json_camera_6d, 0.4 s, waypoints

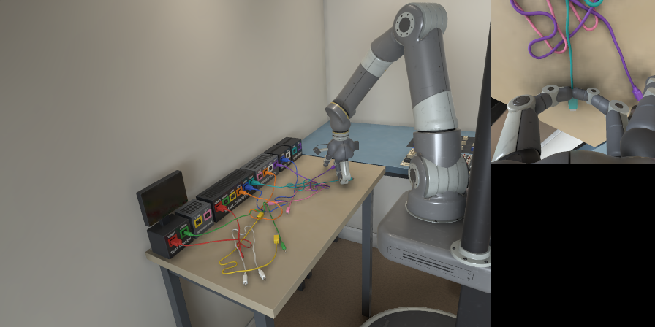R 368 63 1372, 13 90 42, -3 -42 91, 0, tips 0 -12 159, 30 125 157, 0 7 162, -30 125 157. Base. Camera 653, -13 -91 -40
{"arm": {"position": [0.368, 0.063, 1.372], "rotation": [-0.991, 0.128, 0.025, -0.032, -0.424, 0.905], "gripper": 0.000, "thumb": [0.000, -0.012, 0.159], "index": [0.030, 0.125, 0.157], "middle": [0.000, 0.007, 0.162], "ring": [-0.030, 0.125, 0.157]}, "base": [0.000, 0.000, 0.000]}

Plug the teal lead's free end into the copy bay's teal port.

{"arm": {"position": [0.365, 0.044, 1.364], "rotation": [-0.992, 0.128, 0.025, -0.031, -0.425, 0.905], "gripper": 0.000, "thumb": [0.000, -0.004, 0.153], "index": [0.030, 0.113, 0.166], "middle": [0.000, -0.009, 0.151], "ring": [-0.030, 0.113, 0.166]}, "base": [0.000, 0.000, 0.000]}
